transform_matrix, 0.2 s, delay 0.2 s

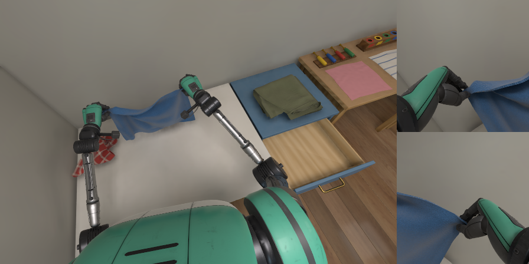R 683 -138 1079, 69 18 -71, 68 19 71, 0, tips 17 36 125, 22 49 125, 5 48 126, -12 47 121, -28 88 110. L 684 217 1082, 70 -12 -71, -70 13 -71, 1, tips 19 -37 125, 22 -54 127, 1 -52 126, -13 -47 122, -28 -49 109. Base. Camera 51 -70 1714, 51 -9 -86, -31 -95 -9
right matrix: -0.259 0.681 0.685 0.683 0.966 0.186 0.180 -0.138 -0.005 0.708 -0.706 1.079; gripper: 0.000; thumb: 0.017 0.036 0.125; index: 0.022 0.049 0.125; middle: 0.005 0.048 0.126; ring: -0.012 0.047 0.121; little: -0.028 0.088 0.110
left matrix: -0.174 -0.696 0.697 0.684 -0.985 0.126 -0.120 0.217 -0.004 -0.707 -0.707 1.082; gripper: 0.001; thumb: 0.019 -0.037 0.125; index: 0.022 -0.054 0.127; middle: 0.001 -0.052 0.126; ring: -0.013 -0.047 0.122; little: -0.028 -0.049 0.109
base: 0.000 0.000 0.000

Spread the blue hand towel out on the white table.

right matrix: -0.260 0.681 0.684 0.645 0.966 0.187 0.180 -0.137 -0.005 0.708 -0.707 1.038; thumb: 0.021 0.078 0.101; index: 0.018 0.025 0.112; middle: 0.005 0.037 0.119; ring: -0.013 0.047 0.122; little: -0.028 0.089 0.110
left matrix: -0.174 -0.696 0.697 0.647 -0.985 0.126 -0.120 0.217 -0.004 -0.707 -0.707 1.042; gripper: 0.000; thumb: 0.021 -0.079 0.101; index: 0.018 -0.024 0.112; middle: 0.005 -0.038 0.119; ring: -0.013 -0.048 0.122; little: -0.027 -0.049 0.109
